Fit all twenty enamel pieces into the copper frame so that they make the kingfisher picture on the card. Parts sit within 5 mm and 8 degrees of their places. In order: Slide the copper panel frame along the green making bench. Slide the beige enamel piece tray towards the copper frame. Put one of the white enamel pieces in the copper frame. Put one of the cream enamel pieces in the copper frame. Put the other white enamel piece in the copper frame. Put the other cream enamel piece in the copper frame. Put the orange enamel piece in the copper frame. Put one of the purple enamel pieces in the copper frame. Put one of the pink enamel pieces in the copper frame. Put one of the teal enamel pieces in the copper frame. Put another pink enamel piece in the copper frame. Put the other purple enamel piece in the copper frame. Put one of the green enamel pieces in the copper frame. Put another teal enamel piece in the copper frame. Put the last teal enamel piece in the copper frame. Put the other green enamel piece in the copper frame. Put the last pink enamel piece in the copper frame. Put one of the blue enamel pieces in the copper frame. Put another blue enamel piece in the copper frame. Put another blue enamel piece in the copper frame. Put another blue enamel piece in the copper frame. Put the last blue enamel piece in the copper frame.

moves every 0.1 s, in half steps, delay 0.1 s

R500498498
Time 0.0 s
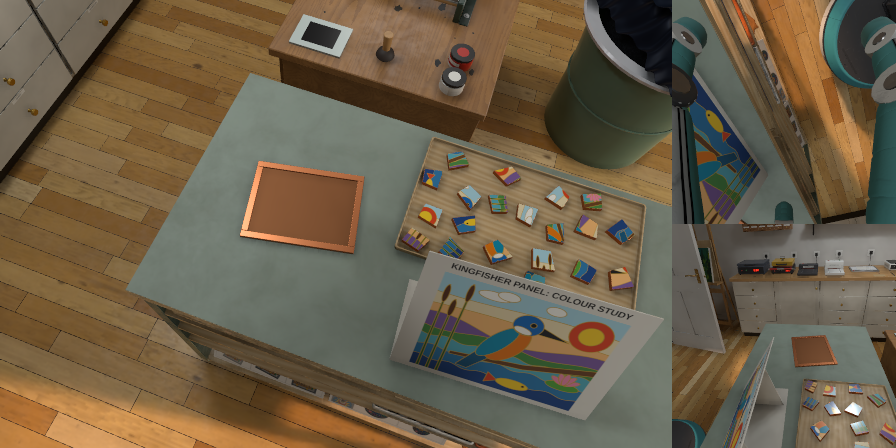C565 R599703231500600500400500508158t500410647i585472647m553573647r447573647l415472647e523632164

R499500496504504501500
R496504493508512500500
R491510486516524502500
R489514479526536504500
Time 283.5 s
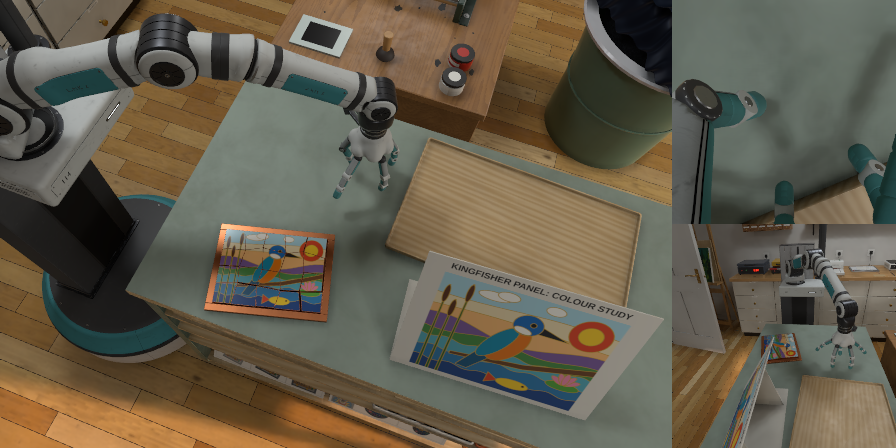C565 R527768417500600500593500464090t500465647i612464629m536550653r464550653l388464629e431670411

Rm492489500r508489500
Rm492489499r508489499
Rm493491499r507491499
R495496497500498500500m495493499r505492499
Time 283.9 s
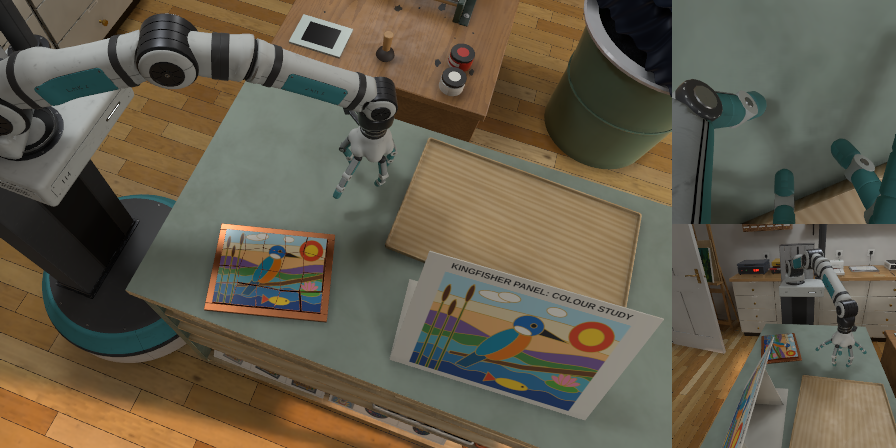C565 R527768417500600500593500464068t500465647i612464629m527537652r473537652l388464629e431670411

R487486485500492500500m496495498r504494498
R479476468500484500500m497496498
R462476444500472500500m498497498r502497498
R448482424500462500500m498497498r502497498
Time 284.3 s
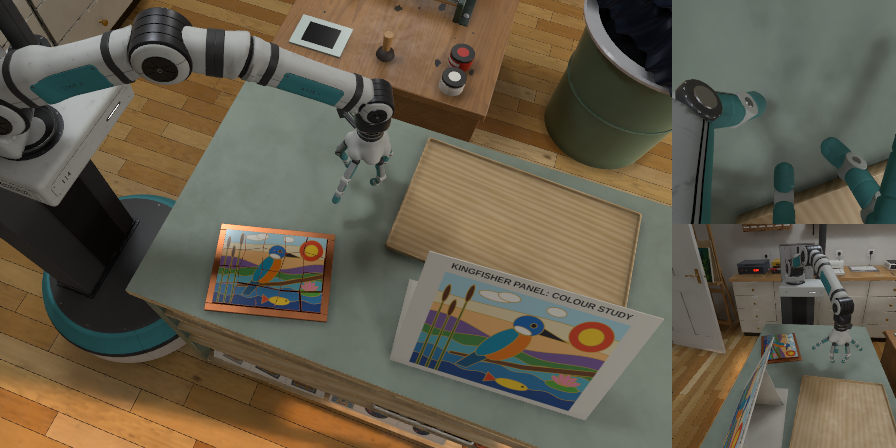C565 R522765410500600500597500476059t500465647i612464629m523531650r477531650l388464629e428662408

R437488407500454500500m498497498r502497498
R433496400500450500500m498497498r502497498
R431498398500448500500m498497498r502497498
R431498400500448500500
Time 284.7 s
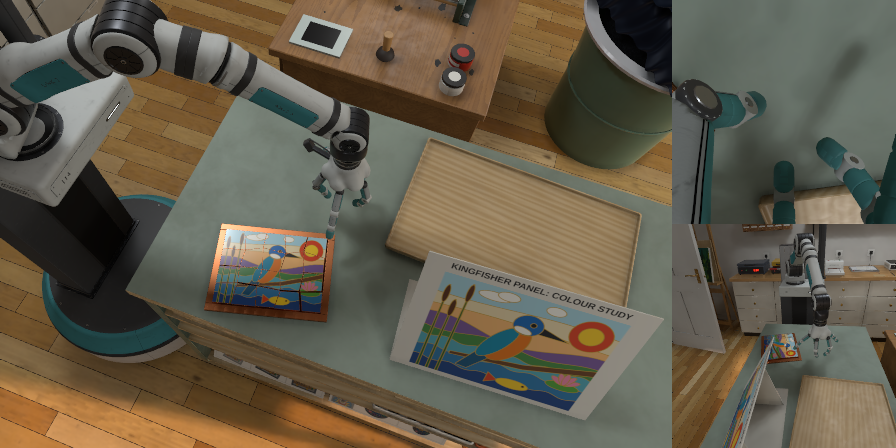C565 R510764392500600500600500508054t500465647i612464629m521528648r480528648l388464629e423651401

R431496400500448500500
R431498398500448502500
R433498398498448501500
R433498400498448500500
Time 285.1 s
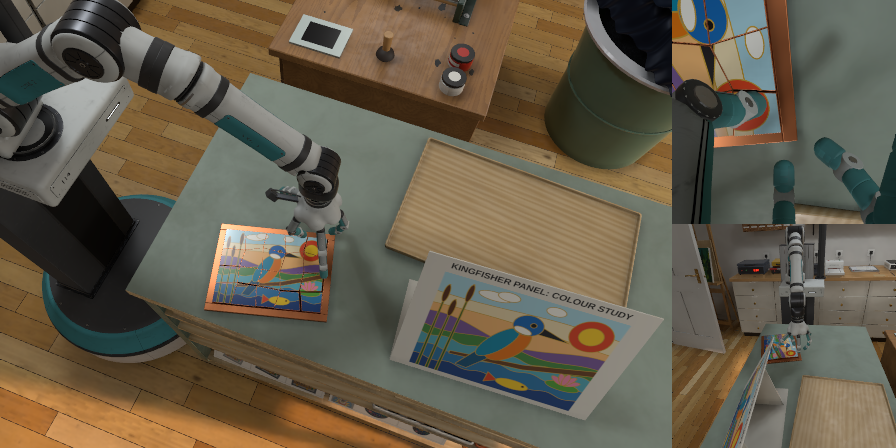C565 R495763370500600501588500547051t500465647i612464629m520527647r481527647l388464629e415643390

R431498400500448500500
R431498398500448500500
R433498398500448500500
R431498400500448502500
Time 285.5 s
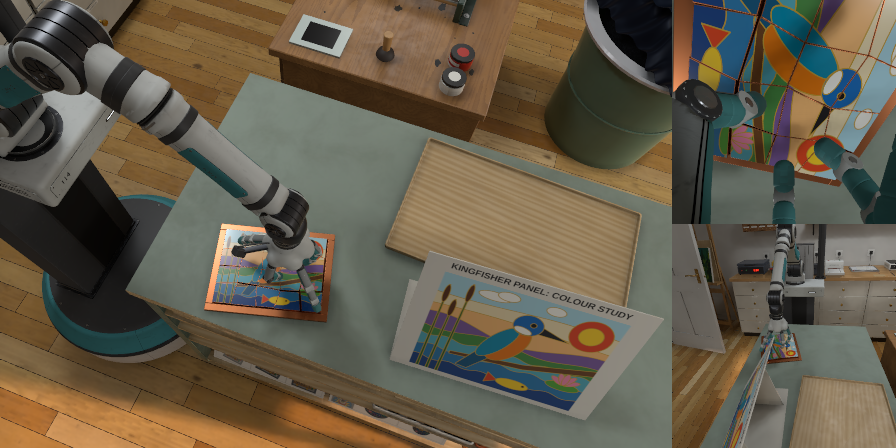C565 R481763347500600501563499578051t500465647i612464629m520527647r481527647l388464629e408638380

R431500400498448501500
R433502400498450500500
R439508410500454500500
R446514422500460500500
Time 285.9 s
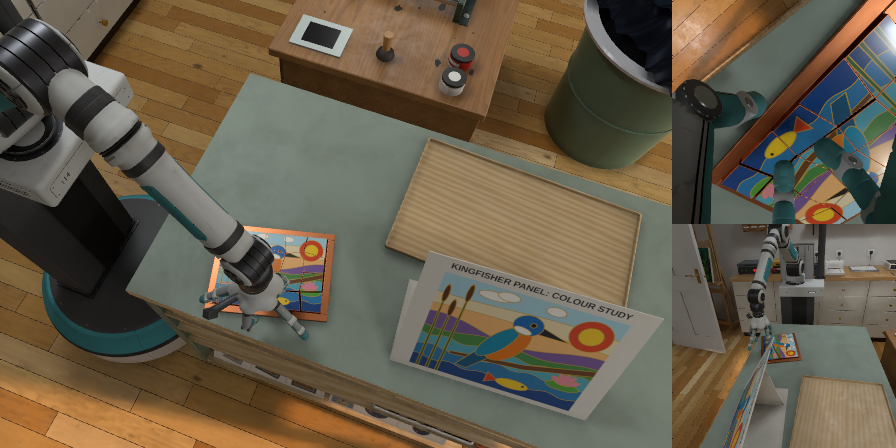C565 R465764323500600501525499597051t500465647i612464629m520527647r481527647l388464629e400637368

R462516444498472500500
R475516465498482500500
R487510485
hold
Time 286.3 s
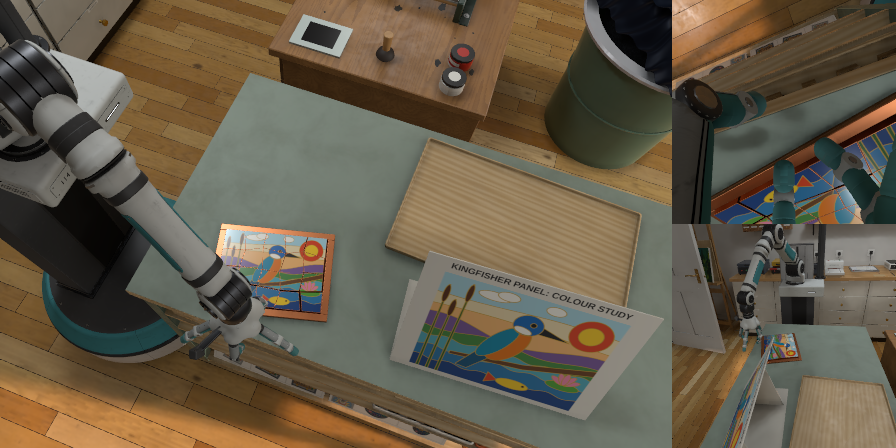C565 R459768314500600501510499600051t500465647i612464629m520527647r481527647l388464629e399639363

hold
hold
R498498500500498500500
R500500500
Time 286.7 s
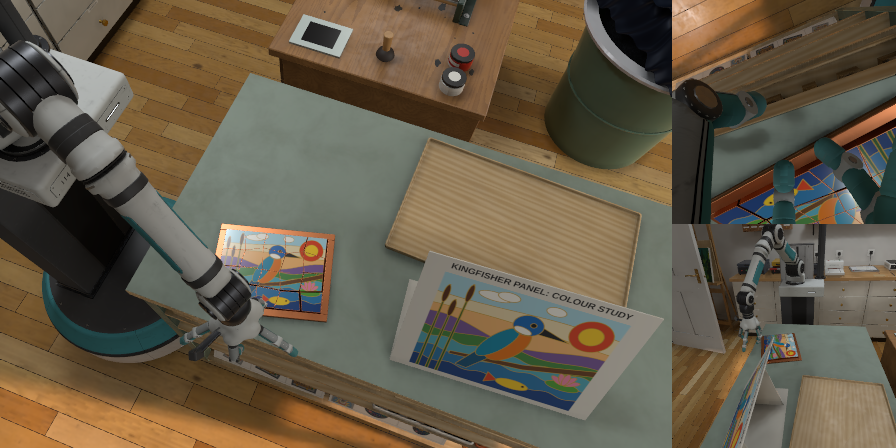C565 R459768314500600500510500600051t500465647i612464629m520527647r481527647l388464629e399639363

R502510500
R502520500
R500524500
R500522500
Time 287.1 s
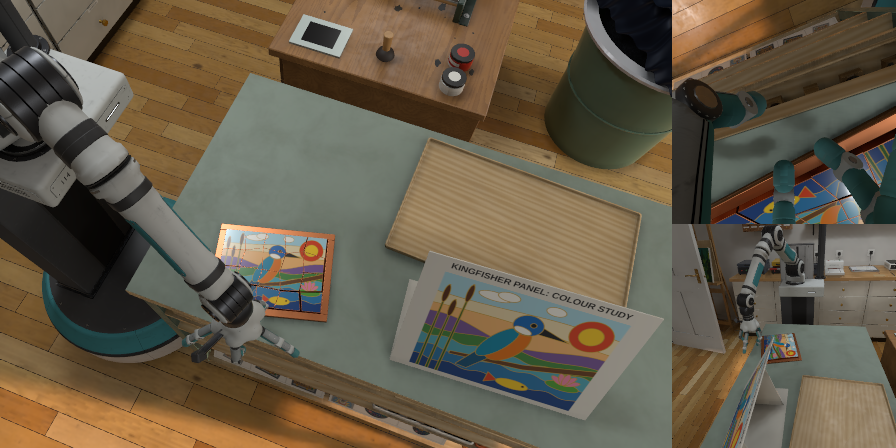C565 R459772314500600501509499600051t500465647i612464629m520527647r481527647l388464629e400641362

R498516500
R498512501
R499508504
R502502509
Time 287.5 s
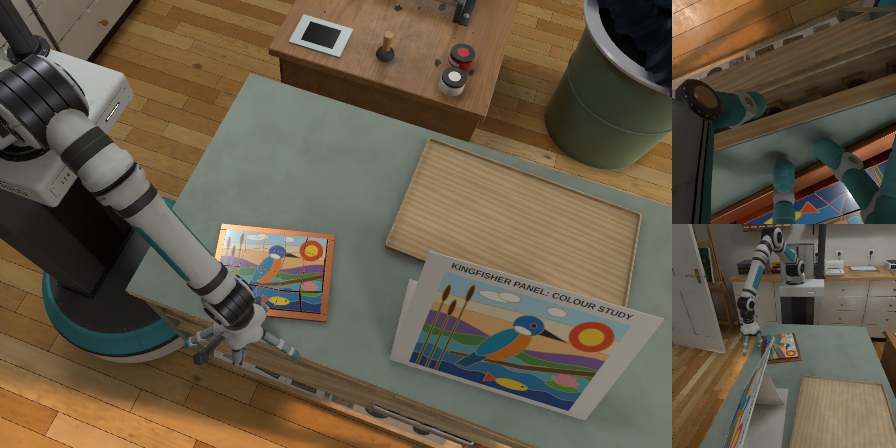C565 R459775314500600501509499600051t500465647i612464629m520527647r481527647l388464629e401643361

R505498515
R506498520
R508498527
R511498531m499501500r500501500
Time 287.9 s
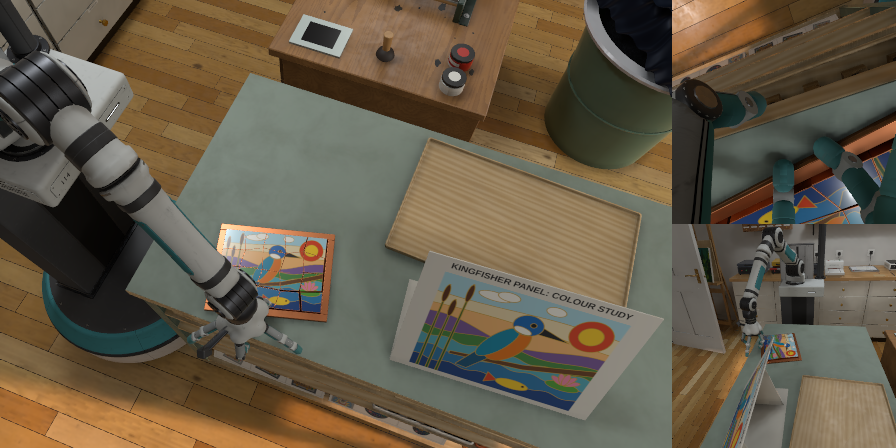C565 R461775317500600500509500600048t500465647i612464629m520524646r481524646l388464629e402643362

R513500540m498506501r499506501
R517500549m499513503r498513503
R519498558m500515505r500515505
R518500566m500515505r500515505
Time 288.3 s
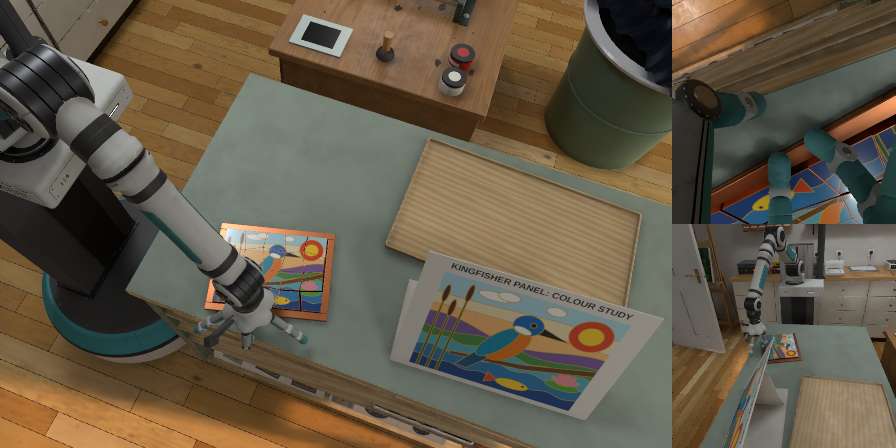C565 R465774325500600500509500600036t500465647i612464629m518515643r486515642l388464629e403640367

R518510564m500515504r500515504
R521508571m500515505r500515505
R522506573m500515506r500515506
R522506571m500515506
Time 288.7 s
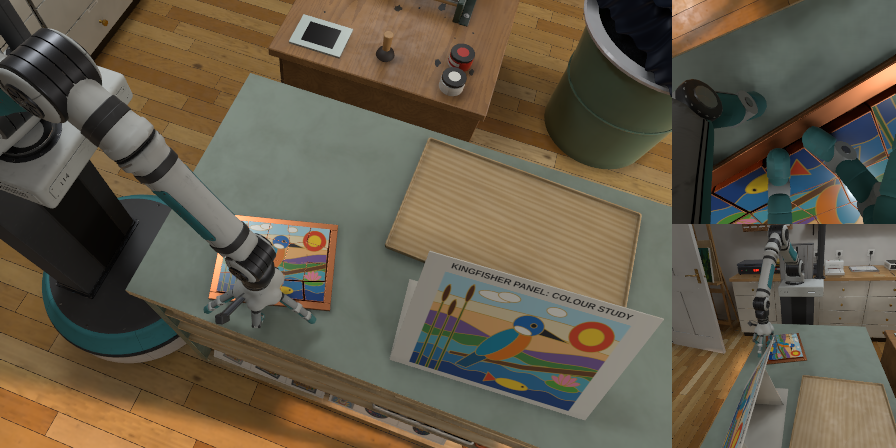C565 R469774336500600500509500600031t500465647i612464629m520508640r489508638l388464629e406640372

R521506569m500515506r500514506
R521506567m500515506r500514506
R522506565m500514506r500514506
R522504565m500514506r500514506
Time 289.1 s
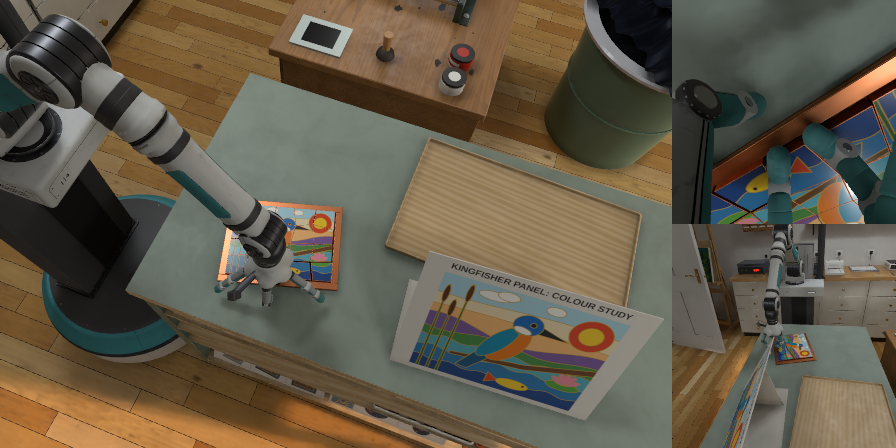C565 R473774347500600500509500600029t500465647i612464629m522505639r491506637l388464629e408639378

R518504562m501514506r500514506
R517504557r500514506
R516504553m501514506r500514506
R515504549r500514506
